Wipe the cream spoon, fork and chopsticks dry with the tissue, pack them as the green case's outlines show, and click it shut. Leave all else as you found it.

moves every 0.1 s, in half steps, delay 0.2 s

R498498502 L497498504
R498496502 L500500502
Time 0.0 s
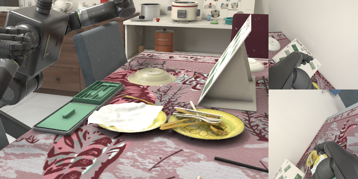C518 R423545512593504536536510407096t515488623i521606624m504606625r487607622l472604602e365617538 L502509611527510404404496472096t515512623i521394624m504394625r487393622l472396602e488542713

R497490504
R497482504e495486503 L500500502e495496503
R495476503e492480509 Le492490509
R495472503498500498500e490476510 Le490488510
R497472504e490476508 L499504504e490490510
R500466502e491468506 Le488486512
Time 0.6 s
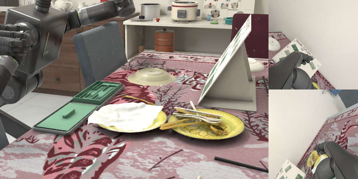C518 R422541512593503536536509407096t515488623i521606624m504606625r487607622l472604602e364613538 L502508611527510404404496472096t515512623i521394624m504394625r487393622l472396602e487541714

R498460502e491462506 L502500502e485482514
R497458504e490458508 Le483482513
R497456504e490456508 Le483482513
R500456502e491456506 Le481480513
R500456502e491456504 Le484480511
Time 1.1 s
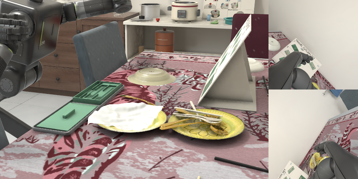C518 R422532512593503536536509407096t515488623i521606624m504606625r487607622l472604602e361603540 L502509611527510404404496472096t515512623i521394624m504394625r487393622l472396602e483536718

R500454502e491454503 L500500502e484480511
R500454502e491454503 Le482480509
R500456502e493456505 L497498504e482480509
R500458502e493458505 Le482478509
R500460502e495460507 Le484478509
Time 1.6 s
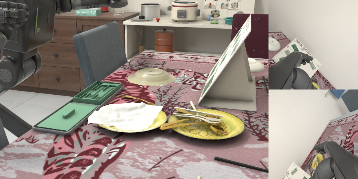C518 R422520512593503536536509407096t515488623i521606624m504606625r487607622l472604602e359591541 L502509611527510404404496472096t515512623i521394624m504394625r487393622l472396602e479531721

R502466502e495464505 L500498502e484480507
R502470502e495468505 Le487484504
R502476502e496474501 Le491488503
R502478502e498478500 L500496502e491488503
R502484502500500502500e500484500 Le494492501
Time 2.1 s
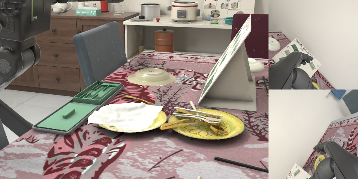C518 R422512512593503536536509407096t515488623i521606624m504606625r487607622l472604602e358582542 L502509611527510404404496472096t515512623i521394624m504394625r487393622l472396602e475526723

R502488502e500488500
hold
hold
hold
hold
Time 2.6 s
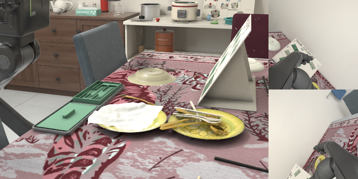C518 R423509512593504536536509407096t515488623i521606624m504606625r487607622l472604602e358580542 L502509611527510404404496472096t515512623i521394624m504394625r487393622l472396602e474525723

hold
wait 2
R505498505500498500500
R513496508498494500500
R522494514494492501500
R529494517491490503500e518496491
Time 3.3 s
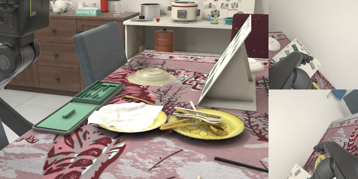C518 R424509513592504538538509408096t515488623i521606624m504606625r487607622l472604602e358580542 L502509611527510404404496472096t515512623i521394624m504394625r487393622l472396602e474525723

R535494522491486503500e524494488
R542492526489482502500e525492486
R547492531487480502500e525490484
R553492536486478501500e529488485
R555490542481476503500e531486483
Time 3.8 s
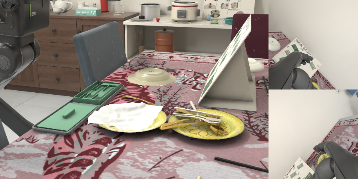C518 R433508519586510550550502413096t515488623i521606624m504606625r487607622l472604602e363578539 L502509611527510404404496472096t515512623i521394624m504394625r487393622l472396602e474525723

R559490547479474502500e534480482
R560492551479472502500e534480482
R563492558477470502500e536476480 L499498504
R562492562473470503500e536472478
R560494564471470503500e536470480
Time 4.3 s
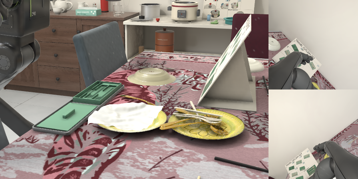C518 R449507532571522567570489430096t515488623i521606624m504606625r487607622l472604602e372573534 L502509611527510404404496472096t515512623i521394624m504394625r487393622l472396602e474525723

R557498567471470503500e536468480
R555502569471470503500e536466480
R553506568469470503500e534464480
R549508566467470502500
R543512565467470502500
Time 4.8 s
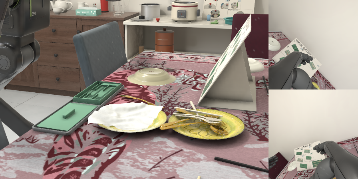C518 R464509549550544575587476457096t515488623i521606624m504606625r487607622l472604602e382564528 L502509611527510404404496472096t515512623i521394624m504394625r487393622l472396602e474525724

R540518560469472503500e525458484
R537524555469472505500e521456483
R532530546467474504500e517454485
R529534540467476504500e513452484
R525538531469478505500e509454485
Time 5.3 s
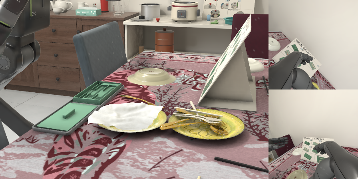C518 R474516563528567569595471489096t515488623i521606624m504606625r487607622l472604602e388552523 L502509611527510404404496472096t515512623i521394624m504394625r487393622l472396602e474525724

R522542522471478505500e504456487
R518544513473480505500e500458488
R513546504475484506500e498460489
R511546496475486506500e494462489
R506546489477486506500e490462490
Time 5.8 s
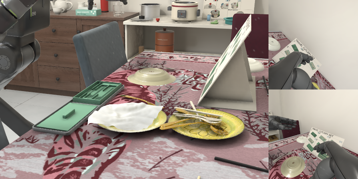C518 R479528567512584553596477515096t515488623i521606624m504606625r487607622l472604602e390540520 L502509611527510404404496472096t515512623i521394624m504394625r487393622l472396602e474525723

R503546482479488504500e487464492
R500546478481490505500e483466491
R497546471481492507500e487472494
R495542469483494505500e487476496
R492538466485494505500e483476495
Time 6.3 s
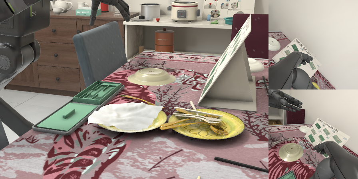C518 R480542561502593536595487529096t515488623i521606624m504606625r487607622l472604602e387531518 L502509611527510404404496472096t515512623i521394624m504394625r487393622l472396602e474525723

R488540465487494506500e483478495
R490534468489496504500e485482495
R490532468491498504500e484484497
R487530469491498504500e486488498
R487524471491498503500e488486498
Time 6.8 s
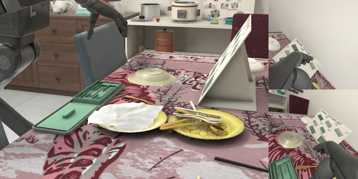C518 R477553551496597526594495534096t515488623i521606624m504606625r487607622l472604602e383526517 L502509611527511404404496472096t515512623i521394624m504394625r487393622l472396602e474525724

R486522475493498503500e490490498
R490516478495498503500e492492499
R489514482e494494499
R490512486496500501500
R493506493
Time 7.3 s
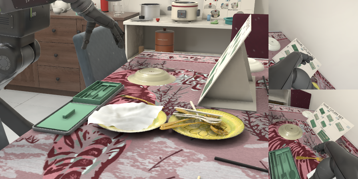C518 R474559544493598521593499536096t515488623i521606624m504606625r487607622l472604602e380523516 L502509611527510404404496472096t515512623i521394624m504394625r487393622l472396602e474526723

R496502497
R498500500
hold
hold
hold
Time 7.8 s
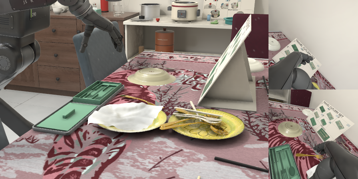C518 R474560542493598520594500535096t515488623i521606624m504606625r487607622l472604602e379523516 L502509611527510404404496472096t515512623i521394624m504394625r487393622l472396602e474525723

hold
hold
R497494504
R495494505
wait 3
B501499501
B503493503
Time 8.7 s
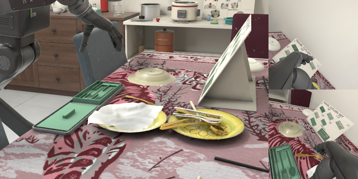C518 R473560543493598520594500535096t515488623i521606624m504606625r487607622l472604602e378523516 L502509611527510404404496472096t515512623i521394624m504394625r487393622l472396602e474525723

B506483505
R501500496 B510473509
B514464512
B517456515
B519451517
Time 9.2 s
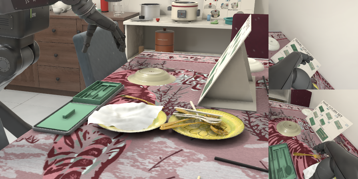C518 R478559534492598519593500538096t515488623i521606624m504606625r487607622l472604602e384523505 L505508604530510405405496470096t515512623i521394624m504394625r487393622l472396602e475525714

B521447518
B522444519
B522444520
B523444520
B521447518
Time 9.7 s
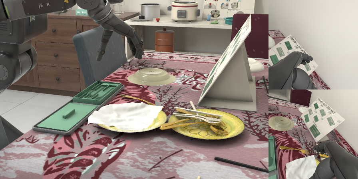C518 R493560510491598519590500544096t515488623i521606624m504606625r487607622l472604602e401523475 L515509581536510407407496463096t515512623i521394624m504394625r487393622l472396602e476525690

B519452516
B517457515
B514464513
B510472510
B507482506
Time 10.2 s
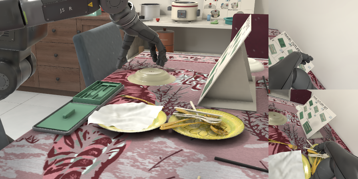C518 R507560491490598518587500550096t515488623i521606624m504606625r487607622l472604602e418523450 L525509563542510410410496457096t515512623i521394624m504394625r487393622l472396602e479525670

B503492502
hold
hold
hold
hold
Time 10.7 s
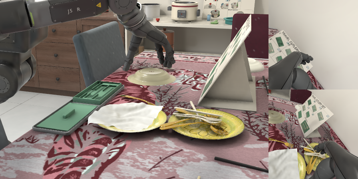C518 R509559488490598518586500551096t515488623i521606624m504606625r487607622l472604602e421523446 L526508561543510410410496456096t515512623i521394624m504394625r487393622l472396602e480526667

R500500498
L498498502
Li501500500m501500500r500516501l500505502
Li502500500r500543492l502529507
Lm502500500r502563465l506558491
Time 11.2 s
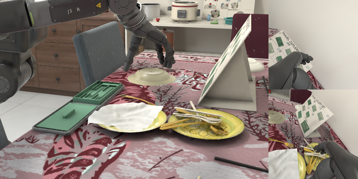C518 R510560488490598518586500551096t515488623i521606624m504606625r487607622l472604602e421523446 L526509560543510410410496456096t515512623i521394624m504394625r487396622l472397603e480525666

Li502500500r503549448l507559464
Lr502523457l505534455
Ll501507468
Lr500500495l500499486
Lr500500498
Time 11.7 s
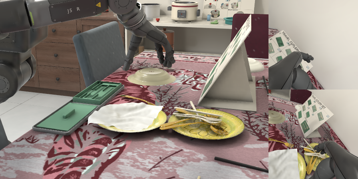C518 R510560488490598518586500551096t515488623i521606624m504606625r487607622l472604602e421523446 L526509560543510410410496456096t515512623i524395624m506394625r490460570l478461565e480526666

Lr500500498l501501497
Ri501500500m501500500r500484501l500495502 Lr500500498
Ri502500500r500456492l502471507 Lr500500498l500500499
Rm502500500r502438465l506442491
Ri502500500r503451448l507441464
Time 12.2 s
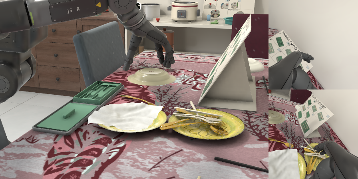C518 R510560488490598518586500551096t515488623i522605624m505606625r487588622l472595606e421523446 L526509560543510410410496456096t515512623i524395624m506394625r490461568l479461560e480526666

Rr503477457l505466455 Lr500499499
Rr501496479l501492466
Rl500500488
Rr500501496l500500495
Le501518494
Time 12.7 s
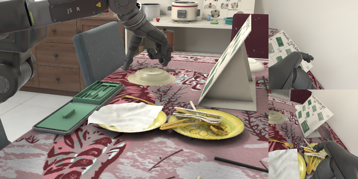C518 R510560488490598518586500551096t515488623i524605624m506606625r490539570l479539562e421523446 L526509560543510410410496456096t515512623i524395624m506394625r490460566l479461560e480526666

Rr500500498 Le502538486
Rr500500499 Le502552480
Le502548480
hold
hold
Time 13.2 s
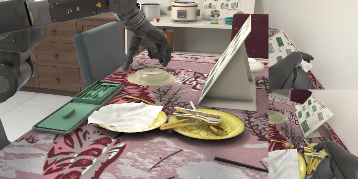C518 R510560488490598518586500551096t515488623i524605624m506606625r490540567l478539560e421523446 L526509560543511410410496456096t515512623i524395624m506394625r490460566l479461560e480534663

hold
hold
R497500495500500498500t500502501i500495501m500498500 L495514495511510496500t500498501i500505501m500502500
R496502489501500496500t500507501i500489501m500492500 L490532486523520494500t500493501i500511501m500508500
R494502487503500494500t500511501i500486501m500488500 L487538481528524493500t500489501i500514501m500512500
R494502489503498494500t500512501i500488500m500488500 L487538481530524493500t500488501i500512500m500512500
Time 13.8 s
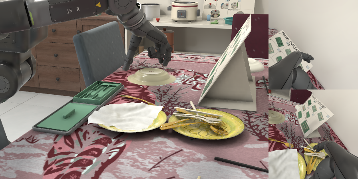C518 R510560487491598518586499551096t515489623i524602625m506605625r490540566l478539560e420524446 L526511559539515409408500461096t515511623i524398625m506395625r490460566l479461560e480535665

R494502487503498494500t500512500i500489500m500488500 L487538481530524493500t500488500i500511500m500512500
R494504487t500512500i500489500m500488500 L487536481528524493500t500488500i500509500m500512500
R494504487501500494500t500512500i500489500m500488500 L487538481528524493500t500494500i500504500m500506500
R494504489501500494500t500512500i500489500m500488500 L487538481530524493500t500495500i500503500m500505500e501466504
R494502489503498494500t500511500i500488500m500488500 L485538481530526493500m500501500
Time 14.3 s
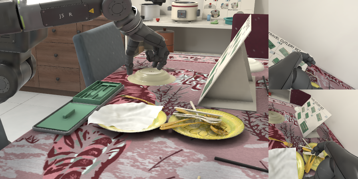C518 R509561483494598520586494551062t515507624i524582626m506586625r490540566l478539560e416524445 L522523553521537409402513483062t515493624i524417626m506414625r490460566l479461560e479531668

R494502487503498494500t500510500i500487500m500488500 L485536479530526493500t500487499i499506499m500506499r500500498l500500498
R494504487t500510500i500494500m500488500 L487538479530524493500t500498500i500501500m500502500r500501500l501500500
R494504487501500496500t500510500i500494500m500495500 L487536479528524491500t500491499i500504499m500506499r500500499l500500499
R494502489503500494500t500509500m500495500 L485536479528524493500t500504500i500497500m500499500r500500501l500500501
R494502487503500494500t500504500m500497500 L486538477530524493500i500498500
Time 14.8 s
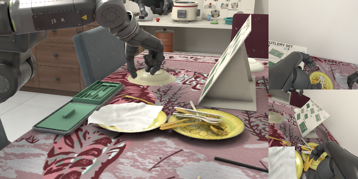C518 R508563479499597522585489552029t515523625i524567626m506567626r490540566l478539560e413524444 L518534548504559419403521510050t515485624i523420625m506419625r490460565l479461559e480523666

R494502487501498494500t500502499i500497499m500498499 L484538477530524493500e508454469
R494504487501498494500t500508497i499495498m500495498r500500498l501501498 L486538477530524493500
R494502489503500494500t500501500i500500499m500499500r500500499l501500500 L485536479528524493500
R494502489503500496500i500502501 L486538477528524493500
R494502489503500496500r500500501l500500501 L486538477530524491500
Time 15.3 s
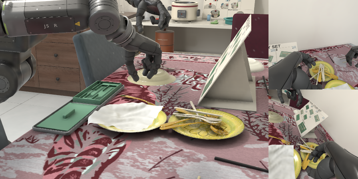C518 R507564476504597524584484553014t515533623i523561624m506562624r490540565l479539559e409523444 L515546542493578438409521537054t515487624i523419625m506418625r490460566l478461559e482513658

R496504487501498494500 L484538477530524491500
R494504487501498494500 L484538477528524493500
R494502487503500494500 L484540477528524493500
R494502489503500496500 L484540477530524493500
R494502489501498496500 L484540477530524493500
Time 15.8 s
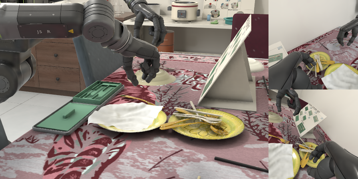C518 R506566472507596526582479553018t515530624i524564626m506563625r490540566l479539560e407523444 L511557536487592463421514560054t515488624i523419625m506418625r490460566l478461559e484508645

R494502489501498494500 L484538475528526493500
R496502489503500494500 L484538477526524492500e499498439
R497500493 L488524486517514495500e498496457
L494506497507504497500
hold
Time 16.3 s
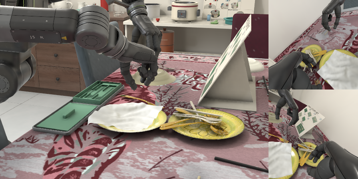C518 R505567468511595529581475553018t515530624i524564626m506563625r490540566l479539560e405523444 L507568530488599490437500578054t515488624i523419625m506418625r490460566l478461559e484507631

hold
hold
hold
hold
R498498502 L498496502
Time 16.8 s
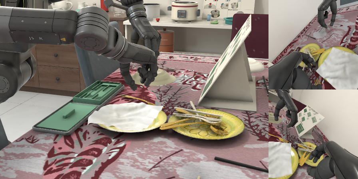C518 R505567468511595529581475553018t515530624i524564626m506563625r490540566l479539560e405523444 L507569530489599491437500578054t515488624i523419625m506418625r490460566l478461559e484507631

L497494504
hold
hold
hold
L498498502e502512498
Le506532501
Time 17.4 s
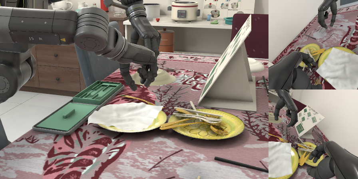C518 R505567468511595529581475553018t515530624i524564626m506563625r490540566l479539560e405523444 L507568531489599491437500578054t515488624i523419625m506418625r490460566l478461559e484507631

Le508548503
Le506548501
hold
hold
L498498502
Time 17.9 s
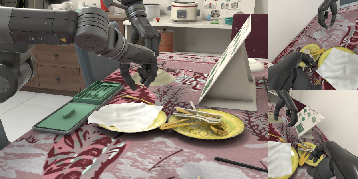C518 R505567468511595529581475553018t515530624i524564626m506563625r490540566l479539560e405523444 L507568531489599491437500578054t515488624i523419625m506418625r490460566l478461559e485516633

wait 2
L484522475503502494500e498516465
L469548448506504491500e496548440
L459560434506506489500e491572425
L461558434506506487500e486566428
L467550445506504487500e481556434
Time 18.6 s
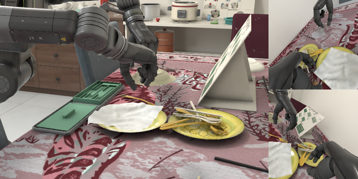C518 R505567468511595529581475553018t515530624i524564626m506563625r490540566l479539560e405523444 L503575524492600494439500579054t515488624i523419625m506418625r490460566l478461559e484524623

L473550457506504489500e480548442
L479546468e481544458
L484550475e481554468
L489550482e482550474
L492546486
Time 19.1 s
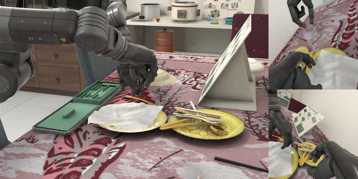C518 R505567468511595529581475553018t515530624i524564626m506563625r490540566l479539560e405523444 L497589511500600499442501581054t515488624i523419625m506418625r490460566l478461559e480538611

L494540491
L495534495e486532487
L496524497e485534491
L498518500e487528494
L498514502
